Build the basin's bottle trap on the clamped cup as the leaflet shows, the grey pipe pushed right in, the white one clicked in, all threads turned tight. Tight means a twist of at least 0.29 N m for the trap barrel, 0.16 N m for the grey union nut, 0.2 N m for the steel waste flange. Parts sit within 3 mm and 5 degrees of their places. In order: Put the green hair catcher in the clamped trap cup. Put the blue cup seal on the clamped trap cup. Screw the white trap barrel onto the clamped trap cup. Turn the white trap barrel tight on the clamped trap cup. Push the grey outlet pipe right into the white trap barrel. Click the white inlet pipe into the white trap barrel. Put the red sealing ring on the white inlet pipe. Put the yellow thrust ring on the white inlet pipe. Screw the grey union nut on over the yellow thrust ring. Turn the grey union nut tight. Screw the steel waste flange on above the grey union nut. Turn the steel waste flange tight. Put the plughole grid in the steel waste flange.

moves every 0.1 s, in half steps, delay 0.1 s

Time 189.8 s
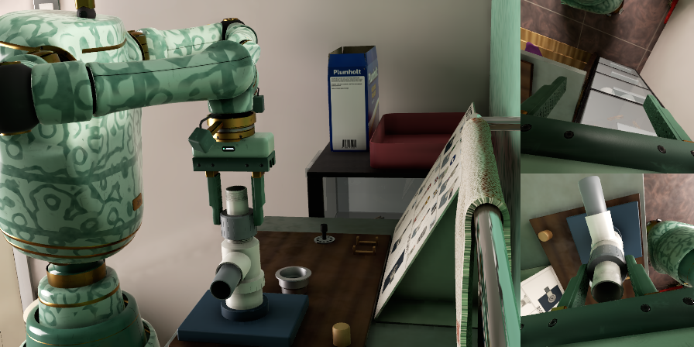C515 R484584498500600500406500534050e415530474 L484593647500600500514500599110e477533720

R498498500500612500500
R498498500500612500500
R498498500500606500500
R498498500500582500500
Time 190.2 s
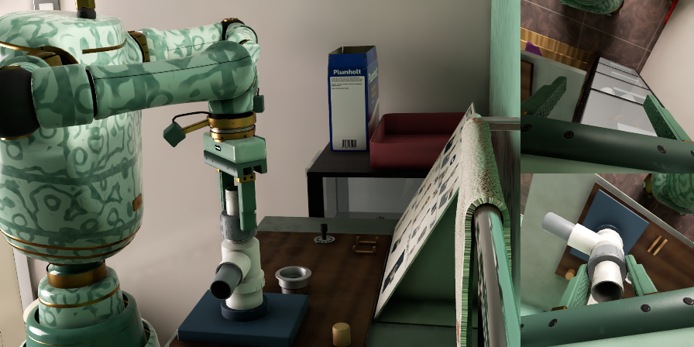C515 R484584498500600500461500592050e415532474 L484593647500600500514500599110e477533720

R498498500500554500500
R498498500500526500500
R498498500500508500500e500492500
hold
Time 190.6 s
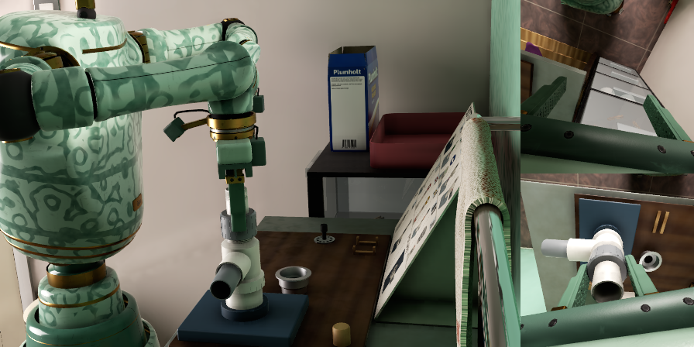C515 R484584498500600501494499600050e415533474 L484593647500600500514500599110e477533720

hold
hold
R498498500500498500512
hold
hold
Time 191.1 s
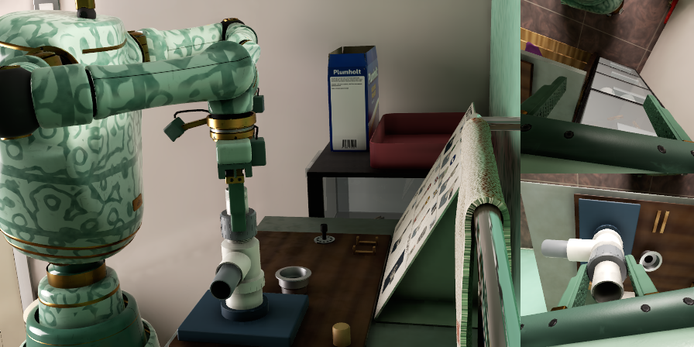C515 R484584498500600501494499600061e415532474 L484593647500600500514500599110e477533720

hold
R500500500500498500500
R500500500500482500500
R498500500500460500500
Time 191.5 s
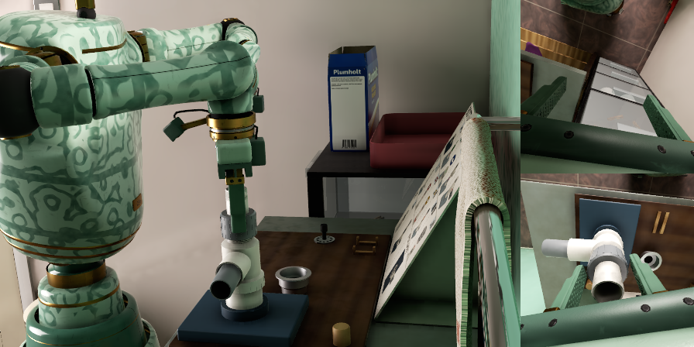C515 R483584498500600501492499600062e415532474 L484593647500600500514500599110e477533720

R498498500500428498500
R500498500500402498500
R500498500500390500500
R500498500500384500500
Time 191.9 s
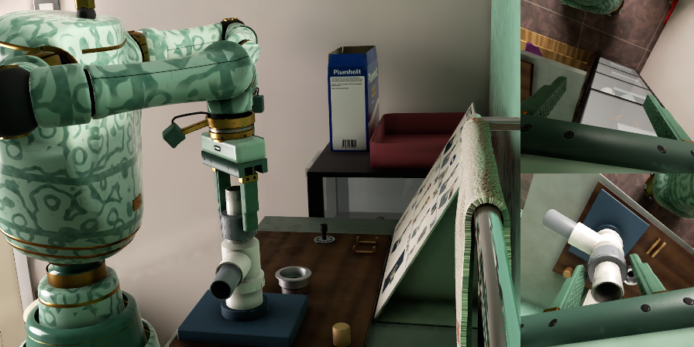C515 R483584498500600500439500579062e415532474 L484593647500600500514500599110e477533720

R500498500500382500500
R498500500500382500500e502488500
R498500502500384500500
R500498502500384498500
